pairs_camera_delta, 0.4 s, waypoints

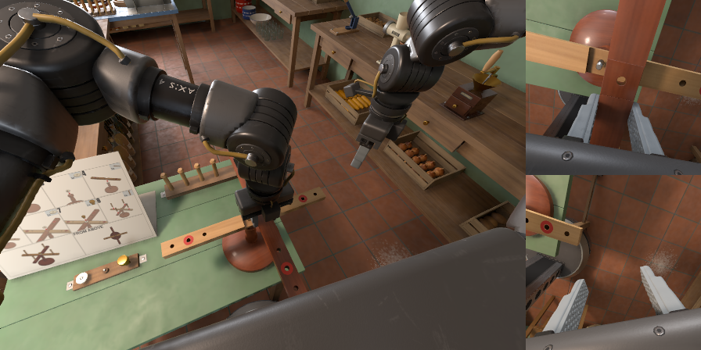R 245 -53 529, 0 60 80, 59 -64 49, 65. L 3 104 517, -1 60 80, 93 -30 23, 35. Base. Camera 703, 0 -60 -80

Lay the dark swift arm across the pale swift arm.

R: position x=+0 y=+0 z=+0 | L: position x=-10 y=+6 z=+3 rotation rx=+0.1 ry=+0.0 rz=+0.0 grip=-11 | base forward=+0 left=+0 turn_left=+0.0
